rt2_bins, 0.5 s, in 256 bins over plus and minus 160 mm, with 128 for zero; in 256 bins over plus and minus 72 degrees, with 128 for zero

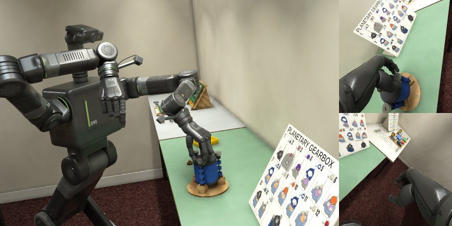R 416 -240 352, 0 0 -100, 70 -71 0, 21, tips 15 22 124, 15 72 126, 6 44 74, -10 40 66, -22 39 59. L 531 7 138, -1 -1 -100, -100 10 1, 27, tips 16 -26 125, 23 -67 126, 6 -67 125, -10 -40 64, -22 -39 56. Base. Camera 1139 -1040 628, -55 80 -24, 84 53 -12

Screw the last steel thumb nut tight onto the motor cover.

0 128 127 128 128 128 128 198 128 128 128 128 128 128 128 128 128 128 128 128 128 128 128 128 128 128 128 127 163 183 128 128 128 128 128 128 128 128 128 128 128 129 128 128 131 128 128 128
